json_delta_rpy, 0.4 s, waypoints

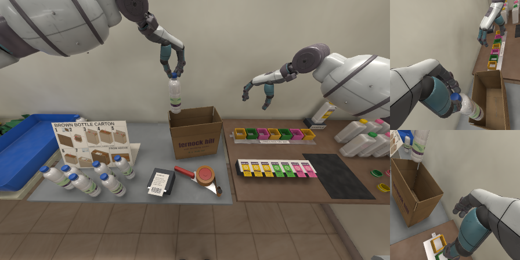R 692 -301 1163, 1 -1 -100, 77 63 0, 85, tips 21 5 153, 34 110 155, 9 111 155. L 702 93 1302, 2 5 -100, -72 70 2, 18, tips 21 -39 153, 34 -75 155, 9 -79 154. Base. Head 0 46. Camera 133 1 1531, 70 0 -72, 0 -100 0

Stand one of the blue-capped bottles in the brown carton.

{"right": {"position": {"x": 0.0, "y": -0.4, "z": -0.3}, "grip": 0.72, "thumb": {"thumb_x": -0.7, "thumb_y": -0.1, "thumb_z": -0.1}, "index": {"index_x": 0.0, "index_y": -0.2, "index_z": 0.0}, "middle": {"middle_x": -0.5, "middle_y": 0.5, "middle_z": 0.3}}, "left": {"position": {"x": 11.4, "y": -1.4, "z": -138.7}, "rotation": {"roll": 2.7, "pitch": -1.2, "yaw": -2.4}, "grip": 0.03, "thumb": {"thumb_x": 3.1, "thumb_y": -27.6, "thumb_z": -9.9}, "index": {"index_x": -2.6, "index_y": 15.1, "index_z": -5.2}, "middle": {"middle_x": -0.5, "middle_y": 13.8, "middle_z": -5.9}}, "base": {"forward": 0.1, "left": -0.1, "turn_left": 0.0}, "head": {"pan": 0.2, "tilt": 0.1}}
